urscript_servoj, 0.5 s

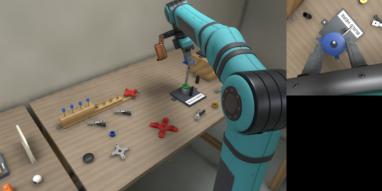R joints 31 2 91 -19 88 -88, 550 -377 1038, -17 -28 -94, -85 52 0, 43. Camera -1 378 1499, 60 -54 -59, -66 -76 2
servoj([0.5369, 0.0276, 1.5915, -0.3362, 1.5275, -1.5396])
rq_move(156)

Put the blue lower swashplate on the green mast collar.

servoj([0.5369, 0.0294, 1.6454, -0.3370, 1.4815, -1.5067])
rq_move(179)
